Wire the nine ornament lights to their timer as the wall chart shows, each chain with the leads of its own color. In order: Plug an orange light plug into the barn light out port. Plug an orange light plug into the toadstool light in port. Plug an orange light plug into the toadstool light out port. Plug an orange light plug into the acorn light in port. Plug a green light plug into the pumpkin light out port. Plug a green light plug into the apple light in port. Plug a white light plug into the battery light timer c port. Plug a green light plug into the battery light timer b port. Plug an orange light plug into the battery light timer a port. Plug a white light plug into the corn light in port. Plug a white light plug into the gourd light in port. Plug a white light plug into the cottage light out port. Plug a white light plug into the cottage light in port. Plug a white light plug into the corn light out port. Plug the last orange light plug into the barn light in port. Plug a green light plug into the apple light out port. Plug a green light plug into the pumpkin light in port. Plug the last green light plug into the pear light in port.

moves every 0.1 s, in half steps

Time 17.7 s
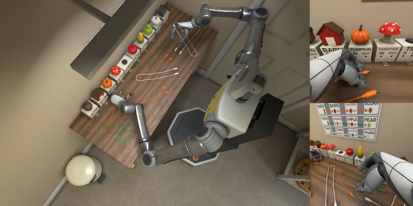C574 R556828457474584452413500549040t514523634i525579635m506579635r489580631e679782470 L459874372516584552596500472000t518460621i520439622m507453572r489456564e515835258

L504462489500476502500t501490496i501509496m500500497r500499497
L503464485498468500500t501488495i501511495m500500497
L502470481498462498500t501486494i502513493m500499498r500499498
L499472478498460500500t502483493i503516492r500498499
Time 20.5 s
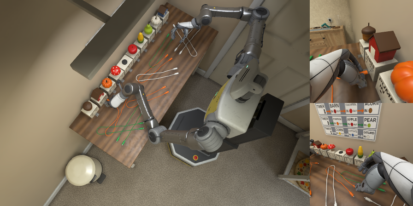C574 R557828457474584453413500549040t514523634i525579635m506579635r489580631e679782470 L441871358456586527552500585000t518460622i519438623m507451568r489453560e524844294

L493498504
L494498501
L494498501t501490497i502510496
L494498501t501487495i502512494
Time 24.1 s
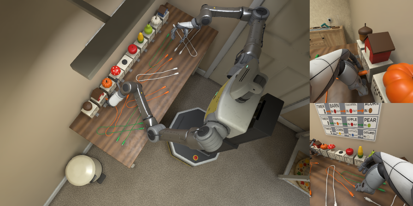C574 R557828457474584453413500549040t514523634i525579635m506579635r489580631e679782470 L438871360455585527552500586024t515477622i517421623m507452579r489457570e523842297

Lr500500501
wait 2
L503490495
L505476495
L510470492500504500500
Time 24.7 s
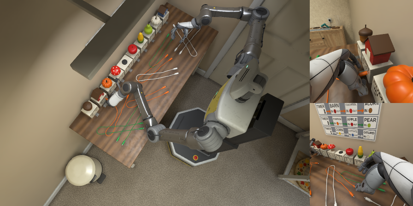C574 R557828457474584453413500549040t514523634i525579635m506579635r489580631e679782470 L439869360455585527552500586024t515477622i517421623m507453580r489457571e522842296

L516472488500512500500
L521476485502524502500
L523476483502532502500e498508437
L526478486500536500500e496504433
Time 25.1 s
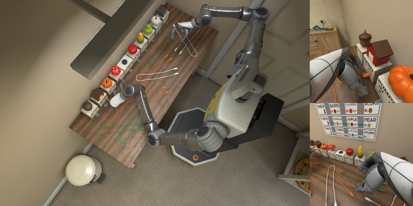C574 R557828457474584452413500549040t514523634i525579635m506579635r489580631e679782470 L443863358459585534564500577024t515477622i517421623m507453580r489457571e523844287

L526482488500538500500
L529486492502540500500
L529486492502540500500
L531488493502538500500
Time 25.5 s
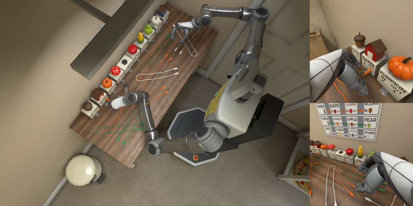C574 R557828457474584452413500549040t514523634i525579635m506579635r489580631e679782470 L449860357470585544583500556024t515477622i517421623m507453580r489457571e524845274

L531492493500538500500
L532496495502538500500e497490439
L532500497502540500500
L532502497502540500500
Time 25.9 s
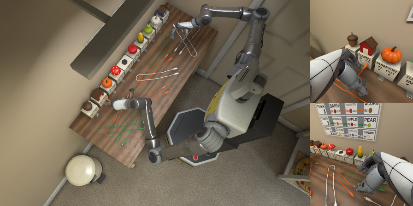C574 R557828456474584452413500549040t514523634i525579635m506579635r489580631e679782470 L456859357483585550595500531024t515477622i517421623m507453580r489457571e524844261

L531504499502538500500
L529506500502538500500
L527512502502538500500
L525514503502538500500e489474457
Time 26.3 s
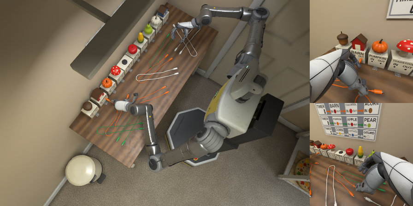C574 R557828457474584452413500549040t514523634i525579635m506579635r489580631e679782470 L463861358497585553600501504024t515477622i517421623m507453580r489457571e524841252

L524518505502540500500
L520522506502540498500
L516526507502538498500
L510526506502532500500
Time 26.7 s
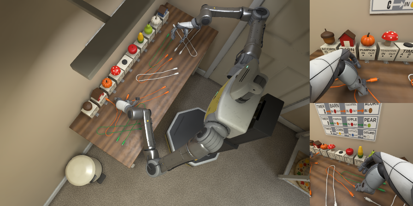C574 R557828456474584453413500549040t514523634i525579635m506579635r489580631e679782470 L468866359513584552597500476024t515477622i517421623m507453580r489457571e521835245

L505524505502524500500
L502518502502514500500
L500508498502506500500
hold
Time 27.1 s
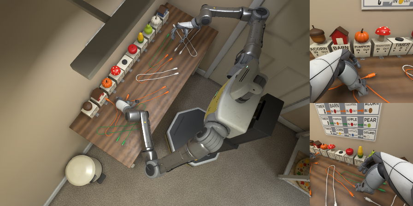C574 R557828456474584453413500549040t514523634i525579635m506579635r489580631e679782470 L469870360519584551593500464024t515477622i517421623m507453580r489457571e519833243

hold
L511516522500498500500
L522532542500496500500t500496500i500504500
L519536541t501495500
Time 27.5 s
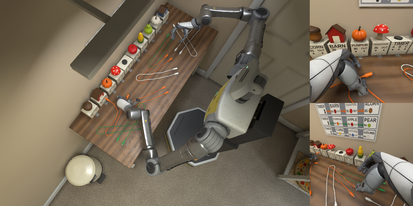C574 R557828456474584453413500549040t514523634i525579635m506579635r489580631e679782470 L471873365519584551594500465022t515476622i517422623m507453580r489457571e521836248

L511532524i501504500
L506522509t501496500i501504500
L502512500t501496500i501504500
Li500504501
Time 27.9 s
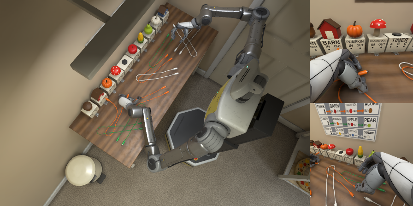C574 R557828456474584453413500549040t514523634i525579635m506579635r489580631e679782470 L472877368519584551594500466015t516471621i518427623m507453580r489457571e523840252

Lt501497501i500504501
L500506498t501497501i500504501
Lt500496501i500505500
Li500505500
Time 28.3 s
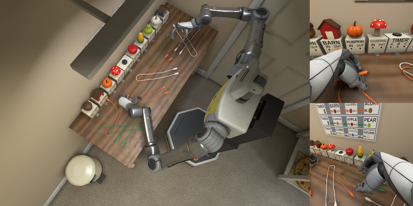C574 R557828457474584453413500549040t514523634i525579635m506579635r489580631e679782470 L472877368518584551594501466008t517467622i518432624m507453580r489457571e523840252

Lt500496500i500505500
Li500504500
Lt501496501i501504501
Li500504501
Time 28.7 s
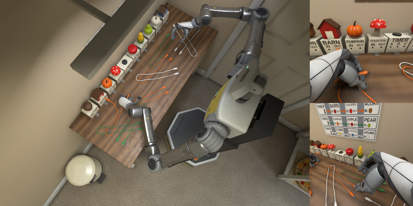C574 R557828456474584453413500549040t514523634i525579635m506579635r489580631e679782470 L472878368518584551594500466002t517464622i519438623m507453580r489457571e523840252

Lt500501500i499500500
L502504498t500493497i501508495m500500499r500500499
L502492498t501484494i503516491m500500497r500500497
L502474498t502477491i504521487m500500496e487486497
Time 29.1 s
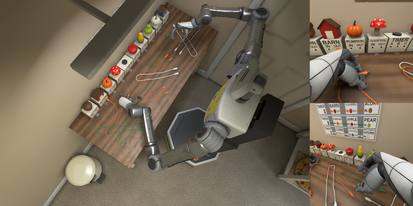C574 R557828457474584453413500549040t514523634i525579635m506579635r489580631e679782470 L472877368519584551594500466000t518462621i520440622m507453578r489457570e523840252

L502462498500492500500t501481493i503517490m500500497r500500497e490492502
L503464497500484500500t501486495i501513494m500500497r500500497
L507468503500476500500t501490497i501509496m500500497r500500497
L507468505498468500500t501487495i502512494m500500497r500499497
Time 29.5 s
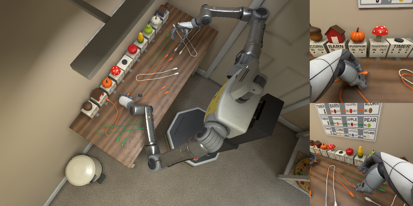C574 R557828456474584453413500549040t514523634i525579635m506579635r489580631e679782470 L473870369513584553597500476000t518462622i519440623m507453574r489457566e523841253

L508470508498464500500t501485494i503514492m500500497r500499497
L507472513498462500500t502482493i504516491m500500497r500499497
L508476519498462500500t502480492i504518489m500500497r500499497
L509480523498464500500t502478490i504520487m500499497e515522570
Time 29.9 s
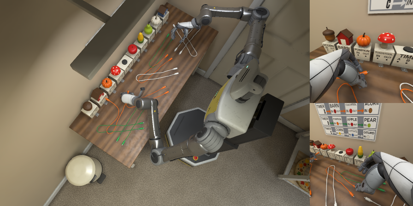C574 R557828457474584453413500549040t514523634i525579635m506579635r489580631e679782470 L473865371499584554600500502000t518461622i519440623m507453570r489455562e528847264

L508488527498464500500t502479490r500499499e512518575
L506494529498462500500t502477490i504521487m500499499r500498499e516514581
L503498530498462500500t503477490e516512584
L501502531498462500500t503477490e516508584
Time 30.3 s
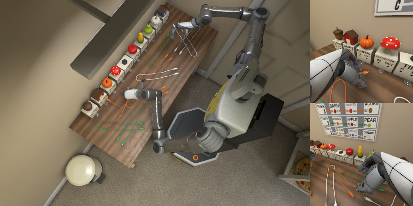C574 R557828457474584453413500549040t514523634i525579635m506579635r489580631e679782470 L474863377485585551596500528000t518461622i520440623m507452568r489453560e531851279

L498508529498462500500t503478490e514504583
L496508528498462500500t503478489
L491510526498464498500t503478489
L490512527498464498500t503478489
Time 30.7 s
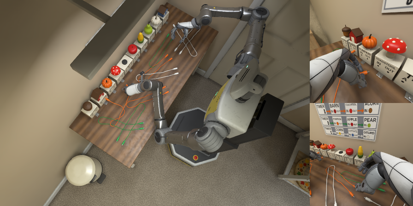C574 R557828457474584453413500549040t514523634i525579635m506579635r489580631e679782470 L472865383473586544585500553000t518461622i520440623m507452568r489453560e534851295

L489512525498462500500t503478489
L487512523498462500500t503478489
L484510522498462500500t503477489
L484510520500464500500t503477489
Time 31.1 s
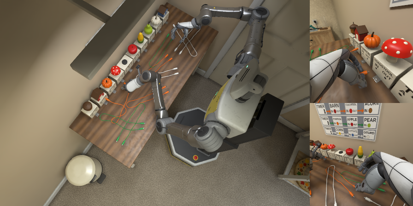C574 R557828457474584453413500549040t514523634i525579635m506579635r489580631e679782470 L469868388464586536570500571000t518461622i520440623m507452568r489453560e537847311

L483510516500472500500t503478489
L483510514500480500500t503478489
L489504506500488500500t502480491i503519489
L496500501t502482492i503517491
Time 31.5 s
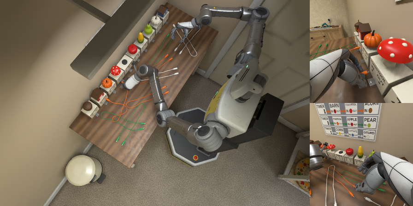C574 R557828457474584453413500549040t514523634i525579635m506579635r489580631e679782470 L464870391458586528555500584000t518461622i520440623m507452568r489453560e537843321

Lt502484493i502515492e492492502
Lt501490496i502510496m500499499r500500499
Lt501490496
hold
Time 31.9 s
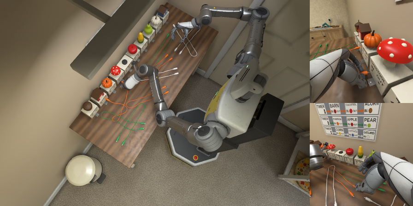C574 R557828456474584453413500549040t514523634i525579635m506579635r489580631e679782470 L464870391458586527555500584000t518461622i520440624m507451567r489453559e536842321

Lr500500501
hold
hold
hold
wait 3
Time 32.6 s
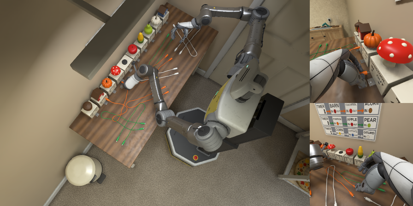C574 R557828457474584453413500549040t514523634i525579635m506579635r489580631e679782470 L464870391458586528555500584000t518461622i519440624m507451567r489453560e536842321

L496498501503494503500e491492506
L490498502506490507500e483486508
L489498505504492507500e484486510
L491498504e490488510
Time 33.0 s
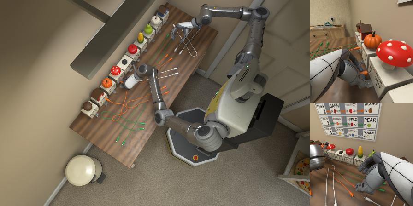C574 R557828457474584453413500549040t514523634i525579635m506579635r489580631e679782470 L463870392453584527551500586000t518461622i519440624m507451567r489453560e534840321

L494498501
L494498501
L494498501
L494498501t502487495i502513493m500501501
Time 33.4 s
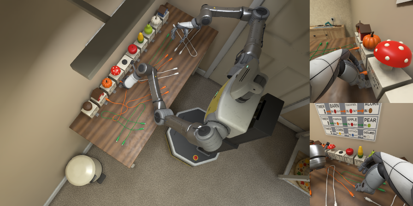C574 R557828456474584453413500549040t514523634i525579635m506579635r489580631e679782470 L461870393453584527550500586000t518461622i519440624m507451567r489453560e533840322

L494498501t502485494i503515491
L494498501t503483493i504517490
L494498501t503480491i504519489
L494498501t503478490i504520488
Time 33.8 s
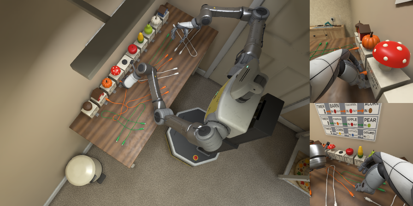C574 R557828456474584453413500549040t514523634i525579635m506579635r489580631e679782470 L461870393453584527550500586000t518461622i519441623m507452568r489453560e533839323

L492498502t503477489i504521487
Lt503477489
L493498504t503477489i504521487
L491500504t503477489
